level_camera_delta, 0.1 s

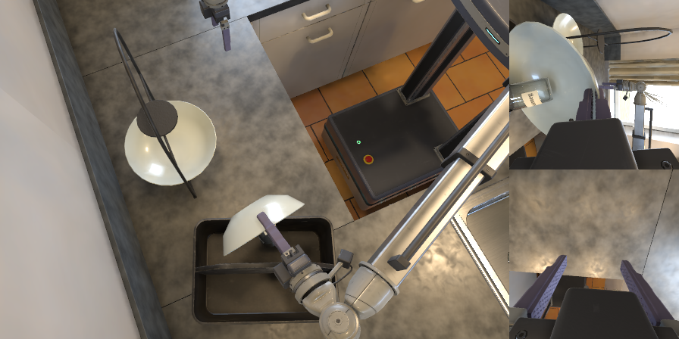R -103 922 705, 0 100 0, -40 0 92, 80. L 10 764 147, -51 34 79, -18 -94 29, 3. Camera 1124, -1 95 31, 100 1 0

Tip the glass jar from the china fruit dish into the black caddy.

R500500500500500500500 L507485489506500505497
